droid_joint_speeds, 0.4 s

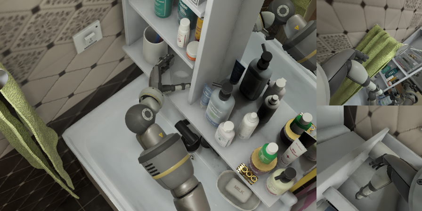R joints 50 63 -25 102 9 -69 -30, 651 -527 1119, 26 -94 -22, 93 31 -19, 80, tips 13 -7 104, 17 86 105, 3 85 105, -11 85 103, -23 82 89. L joints 121 7 -32 122 54 -110 146, 380 -80 1507, 29 -94 -14, -95 -31 6, 81, tips 13 10 103, 18 -89 104, 3 -90 105, -11 -90 102, -24 -88 86. Torso joints 234. Camera 136 -340 2186, 38 -10 -92, -21 -98 2

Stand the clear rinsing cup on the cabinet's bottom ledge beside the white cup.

[0.00, -0.03, -0.01, 0.07, -0.03, -0.08, 0.02, 0.01, 0.000, -0.009, -0.003, 0.003, 0.007, -0.003, 0.000, 0.011, 0.000, 0.002, 0.010, 0.000, -0.002, 0.008, -0.005, 0.00, 0.00, 0.00, 0.00, 0.00, 0.00, 0.00, 0.00, 0.000, 0.000, 0.000, 0.000, 0.000, 0.000, 0.000, 0.000, 0.000, 0.000, 0.000, 0.000, 0.000, 0.000, 0.000, 0.000]
